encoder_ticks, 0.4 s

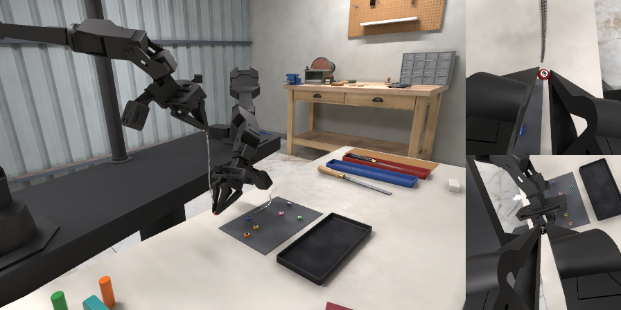R joints 37 -2 101 26 55 130, 367 -149 255, 15 57 -81, 97 -24 1, 6. L joints 55 52 57 38 41 96, 375 -123 46, -2 -68 -74, -90 33 -28, 13. Camera 777 -601 389, -56 77 -31, 81 58 -4
2464,2020,3192,2348,2676,3531,6,2673,2642,2700,2484,2511,3142,13

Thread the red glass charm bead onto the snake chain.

2464,2020,3192,2348,2676,3531,0,2673,2637,2701,2496,2508,3131,3
